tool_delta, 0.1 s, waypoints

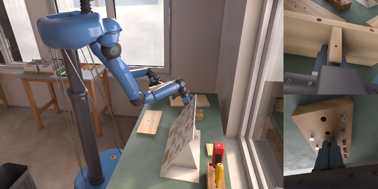R 311 800 1274, 37 92 -10, 24 0 97, 6. L 125 779 1615, 46 42 -78, -86 0 -51, 19. Base. Camera 1648, -3 46 89, 100 6 0

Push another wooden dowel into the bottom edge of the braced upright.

R495503482499499500494 L499501501500499501481 B500500501
